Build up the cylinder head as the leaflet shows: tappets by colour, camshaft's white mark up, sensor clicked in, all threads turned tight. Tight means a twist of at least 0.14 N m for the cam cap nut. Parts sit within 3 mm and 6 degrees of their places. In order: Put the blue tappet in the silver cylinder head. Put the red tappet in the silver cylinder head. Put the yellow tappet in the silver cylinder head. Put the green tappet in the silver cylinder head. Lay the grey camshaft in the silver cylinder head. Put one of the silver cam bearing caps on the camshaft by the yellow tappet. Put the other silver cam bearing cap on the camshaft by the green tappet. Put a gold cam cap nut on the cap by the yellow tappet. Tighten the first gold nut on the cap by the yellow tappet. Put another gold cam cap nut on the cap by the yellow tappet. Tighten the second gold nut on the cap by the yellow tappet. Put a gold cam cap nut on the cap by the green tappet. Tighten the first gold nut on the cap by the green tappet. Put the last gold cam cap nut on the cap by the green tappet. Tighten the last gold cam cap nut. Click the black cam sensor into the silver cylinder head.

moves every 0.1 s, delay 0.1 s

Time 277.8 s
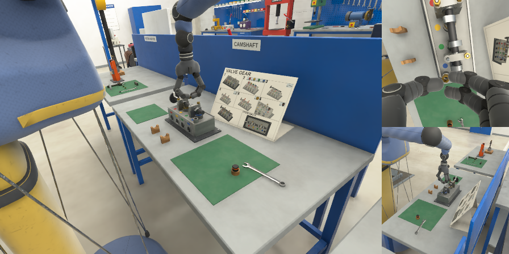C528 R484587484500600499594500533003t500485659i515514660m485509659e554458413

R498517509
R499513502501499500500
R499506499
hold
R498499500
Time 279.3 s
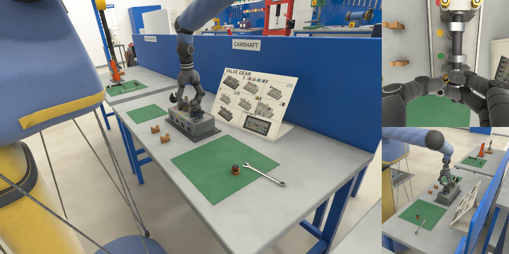C528 R484599488500600500590500543003t500485659i515514660m485509659e551466419

R495499500500549500500
R495499501500551500500e502513496
R496499502500551500500e501513497
R496499502500550500500e500513498
R496499503500550500500
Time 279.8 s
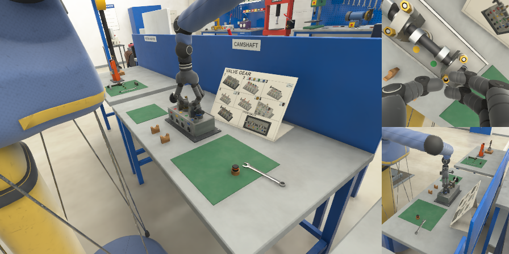C528 R482599489500600500590500457003t500485659i515514660m485509659e552472418

R497499503500550500500
R497499503500549499500
R498499503500549499500
R498499503500550500500e501512496
R499499503500550500500
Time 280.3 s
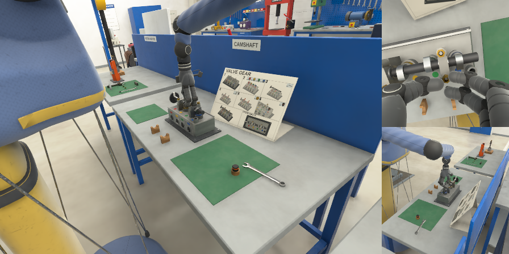C528 R482599490500600500512500401003t500486659i515514660m485509659e552481417

R499499503500550500500
R500499503501550500500
R500499502501548500500e500510496
R500499502500546499500t500502499i500494497
R500499502500546500500e500493502
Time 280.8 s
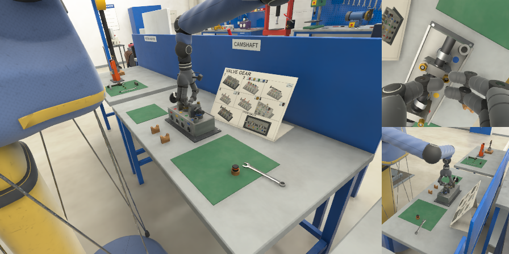C528 R482599491500600500436500423003t500486659i515514661m485509659e552485415

R501499502500545500500e502489500
R502499501500545500500
R502499501500547500500i500495497
R502499500500548500500e501511494
R502499500500548500500e501498498
